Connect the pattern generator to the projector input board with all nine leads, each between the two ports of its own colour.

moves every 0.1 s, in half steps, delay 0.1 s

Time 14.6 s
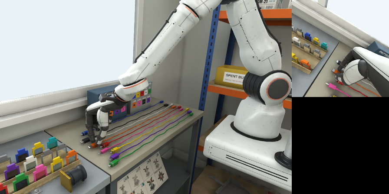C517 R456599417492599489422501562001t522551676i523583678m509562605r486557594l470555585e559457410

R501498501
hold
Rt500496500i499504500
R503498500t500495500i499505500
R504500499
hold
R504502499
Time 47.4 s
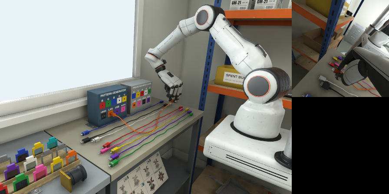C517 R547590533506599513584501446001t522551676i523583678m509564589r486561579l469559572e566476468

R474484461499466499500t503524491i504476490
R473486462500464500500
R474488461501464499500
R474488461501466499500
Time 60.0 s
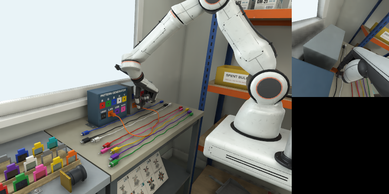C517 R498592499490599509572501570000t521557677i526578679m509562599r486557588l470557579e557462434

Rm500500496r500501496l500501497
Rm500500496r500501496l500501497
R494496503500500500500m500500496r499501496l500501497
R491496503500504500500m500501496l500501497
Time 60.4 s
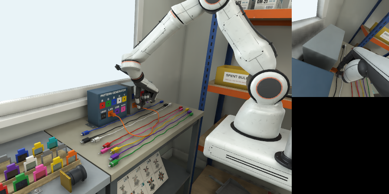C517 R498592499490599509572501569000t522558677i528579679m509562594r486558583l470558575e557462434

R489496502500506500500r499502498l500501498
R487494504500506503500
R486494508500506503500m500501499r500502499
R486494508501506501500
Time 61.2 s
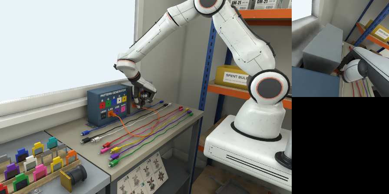C517 R497592500493599510580500561000t519561675i527581680m509564589r486560580l469560572e553465436

hold
R484494507503498503500
R483494508503502503500
R483494508503504503500
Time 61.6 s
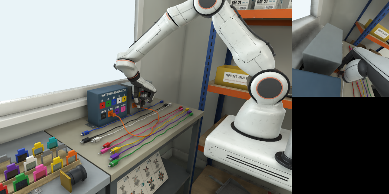C517 R497591500493599509581500559000t518562675i527581680m509564589r486560580l469560572e553465436

R483494508503502503500
R481492506501500504500
R481492506501500504500
hold
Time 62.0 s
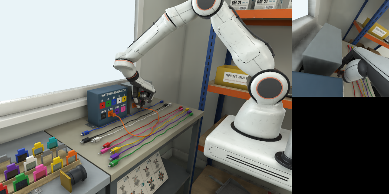C517 R496591500493599510584500555000t518563675i527582680m509564589r486560580l469560572e552466436

hold
R481492509
R480492511
R477494511
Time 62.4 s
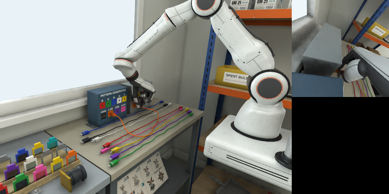C517 R496591500493599510584500554000t518563675i527582680m509564589r486560580l469560572e551467437

R481496509501498501500
hold
hold
hold
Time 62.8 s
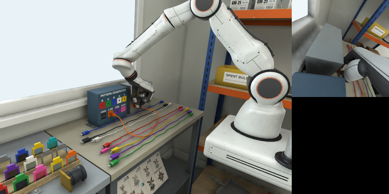C517 R495591500494599510585500553000t518563675i527582680m509564589r486560580l469560572e550467437

R490492504t506516493i501471488m500500501l500500501
R496492501t505504498i499482493m500498507r500498503l500500503
R496494501t503490501i497497497m500497511r500497509l502496507
R494492503t502486502i496505499m500500509r500497512l501496510
R502480496t504485502i498506499m500501509
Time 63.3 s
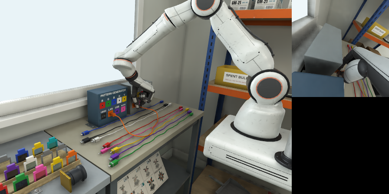C517 R495591500493599510584500554000t518560675i525581679m509562596r486558584l469558576e551466436

R515466489t503488501i497504499m500500506r500500506l500499505
R533454486500504500500t500497500
R549448488500510500500i498500500l501500501
R564462501500522500500t500503500i500499500
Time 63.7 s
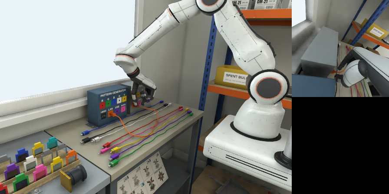C517 R499583498492599511585501553009t522544677i522587678m509562605r486557594l470555584e559460433

R574486518500532500500t500502500
R571500532499538499500i500499500
R562504538499540499500
R548506543499540499500
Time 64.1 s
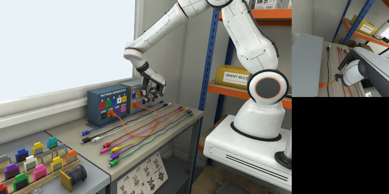C517 R513580501494599513594501535006t522547677i522586678m509562605r486557594l470555584e562458436

R541506547499538499500
R535506552500538500500
R534506554500538500500
R532508552501538499500
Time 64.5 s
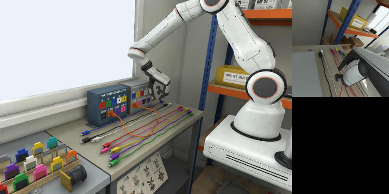C517 R522581511498599513600501505006t522547677i522586678m509562605r486557594l470555584e561462444

R534508554501538499500
R533512559500536500500
R533518565500536500500
R530524565500532500500
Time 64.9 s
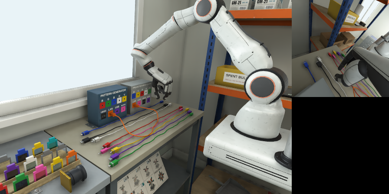C517 R529584524503599513597501476006t522547677i522586678m509562605r486557594l470555584e560470456

R526526560501526501500
R520520547501518501500
R513514532501510501500
R507506513503504500500
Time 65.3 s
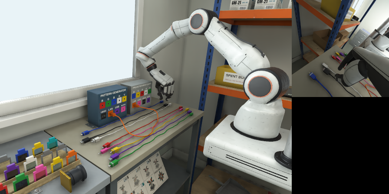C517 R535589537505599512590500456006t522547677i522586678m509562605r486557594l470555584e559481468

hold
hold
R499498499500500500500
hold
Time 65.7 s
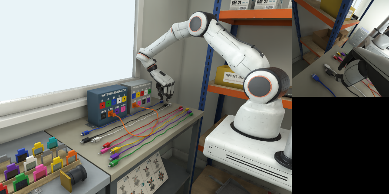C517 R535590539506599512589501455006t522547677i522586678m509562605r486557594l470555584e559482469

R500500500499496501500
R500502503499492501500
R496508507496488501500
R491514511494482503500
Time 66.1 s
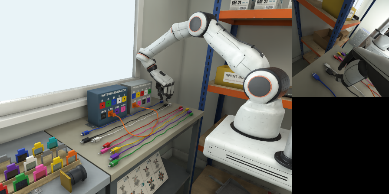C517 R535590539505599512590501457006t522547677i522586678m509562605r486557594l470555584e559483469

R491518511494482503500
R494524508494484503500
R497528506497488503500
R499526501
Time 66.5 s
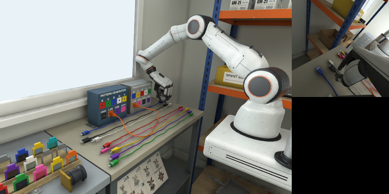C517 R533595541502600507595500469006t522547677i522586678m509562605r486557594l470555584e558486470

R500518500
R501510499500500500500
R501502499
R501502499
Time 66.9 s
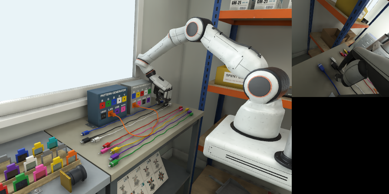C517 R532600542502600506596500471006t522547677i522586678m509562605r486557594l470555584e557488471

R501502499
R501504499
hold
hold
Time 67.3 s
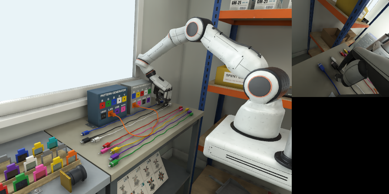C517 R532600542501600506596501471006t522547677i522586678m509562605r486557594l470555584e557488471

hold
R506504497t499495500i499505500
R509506497t500495500i499506500
R513506496
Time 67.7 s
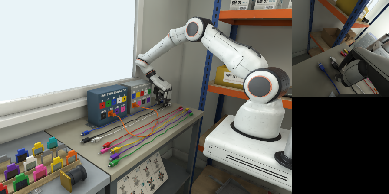C517 R532600542500600506596501471007t522546677i522587678m509562605r486557594l470555584e557488471

R514508495t500499500i500502500
R501498499500500500500
R496500501
hold
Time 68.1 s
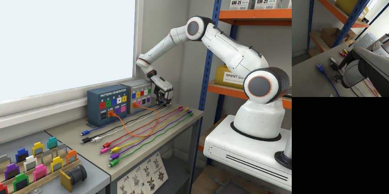C517 R533600541500600506596502471013t521542677i522591678m509562605r486557594l470555584e558487471

hold
hold
hold
R500502500500500497500
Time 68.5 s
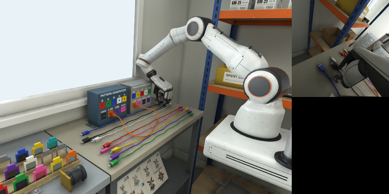C517 R533600542500600506596502471013t521542677i522591678m509562605r486557594l470555584e558487471

hold
R500504497
hold
hold
hold
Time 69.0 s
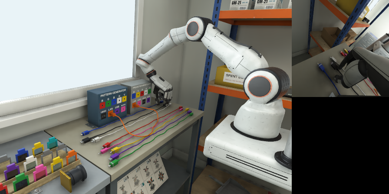C517 R532600542499600506596502471013t521542677i522591678m509562605r486557594l470555584e558487471

R509504497500502494500
R516504499499502493500
R520506504
R519508509
R518510513500502497500
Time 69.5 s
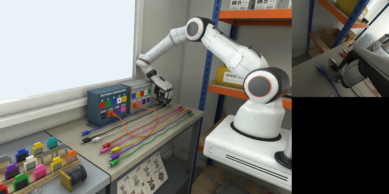C517 R534600542501600506596501471013t521542677i522591678m509562605r486557594l470555584e558487472

R518510516502502496500
R516512515502502496500
R515514510502502496500
hold
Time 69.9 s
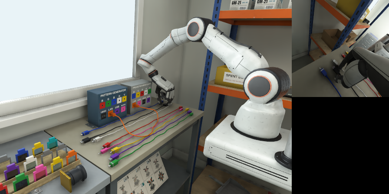C517 R537600546501600508596501471013t521542677i522591678m509562605r486557594l470555584e559488473

Ri499500500
hold
hold
R503506497497500497500i499502501
R503506497496500498500
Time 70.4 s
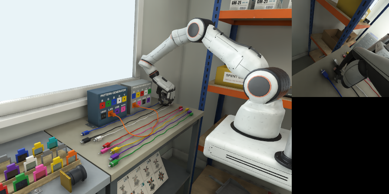C517 R538601547501600508595501470012t521542677i522589678m509562605r486557594l470555584e559488473

R504506496496500498500i499503501
R504506496496500498500
R504506496497502500500i499504501
Ri499504501
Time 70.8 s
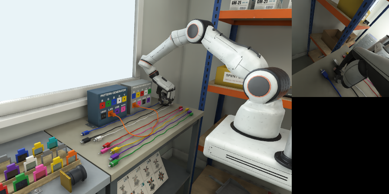C517 R538601546502600506596499471012t522542677i522589678m509561605r486557594l470555584e559489474

Ri499505501
hold
Rt500504500i500500501
Rt500506500i500497501
Ri500496501
Rt500506500i501494500
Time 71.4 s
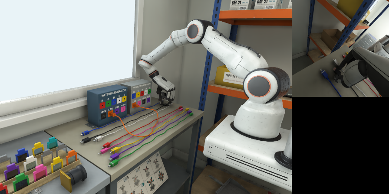C517 R538601546502600506595499470009t522544677i522587678m509561605r486557594l470555584e559490474

Rt500507498i501494498r500500499
Rt501517495i502484495m500500496r500500496l500501497
Rt502526491i504474490l501500496
Rt503527491i505472490m500500495r500500496l501501496
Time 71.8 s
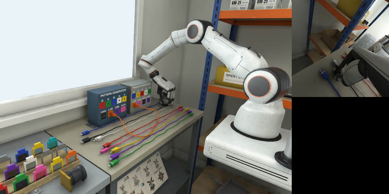C517 R539601546503600505595499470004t521548677i522585678m509562603r486557592l470556583e559490474

Rm500500495r500500496l501501496
R499506499r500500496
Rm500500496r500501496l500501497
Rm500500496r500501496l500501497
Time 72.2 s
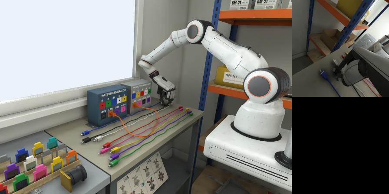C517 R539601546503600505595499469003t519549676i523584679m509562598r486557587l470557578e559490474

hold
R500504500m500500496r499501496l500501497
R500490500m500500496l500501497
R501474499500498503500
